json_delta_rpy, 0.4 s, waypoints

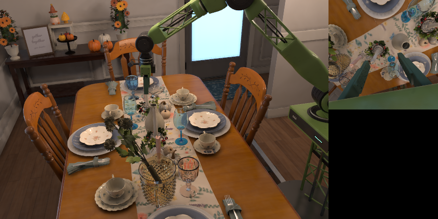R 941 -218 1107, 5 3 -100, -20 -98 -4, 75. Camera 1071 1149 1772, -13 -86 -50, -98 18 -4

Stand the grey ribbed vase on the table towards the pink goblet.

{"arm": {"position": {"x": -38.1, "y": -97.9, "z": -95.6}, "rotation": {"roll": -2.2, "pitch": 1.0, "yaw": -8.5}}}
